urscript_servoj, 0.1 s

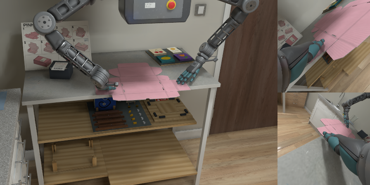R joints -6 80 -70 112 103 -27 -115, 73 -307 885, -1 2 -100, -36 93 3, 30, tips 56 104 74, 27 143 97, 4 156 100, -18 144 98. L joints -32 64 -81 112 -78 -60 119, -29 247 884, 4 -1 -100, -96 29 -4, 30, tips 56 -104 74, 27 -144 97, 4 -155 100, -18 -144 98. Torso joints 754. Base. Camera -1503 495 1732, 85 -25 -47, -26 -96 4
servoj([-0.1012, 1.3930, -1.2208, 1.9569, 1.7963, -0.4731, -2.0059]) # right
rq_move(174) # right
set_thumb([0.056, 0.104, 0.074]) # right
set_index([0.027, 0.143, 0.097]) # right
set_middle([0.004, 0.156, 0.100]) # right
set_ring([-0.018, 0.144, 0.098]) # right
servoj([-0.5549, 1.1251, -1.4056, 1.9470, -1.3664, -1.0465, 2.0693]) # left
rq_move(175) # left
set_thumb([0.056, -0.104, 0.074]) # left
set_index([0.027, -0.144, 0.097]) # left
set_middle([0.004, -0.155, 0.100]) # left
set_ring([-0.018, -0.144, 0.098]) # left
set_torso([0.754])
set_base([0.000, 0.000, 0.0000])

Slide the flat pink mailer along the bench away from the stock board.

servoj([-0.0923, 1.3975, -1.2273, 1.9517, 1.7374, -0.4742, -1.9611]) # right
rq_move(213) # right
set_index([0.026, 0.143, 0.097]) # right
set_middle([0.008, 0.145, 0.111]) # right
set_ring([-0.018, 0.143, 0.100]) # right
servoj([-0.5625, 1.1066, -1.4072, 1.9468, -1.3258, -1.0416, 2.0298]) # left
rq_move(214) # left
set_middle([0.008, -0.141, 0.114]) # left
set_base([0.000, 0.000, 0.0002])
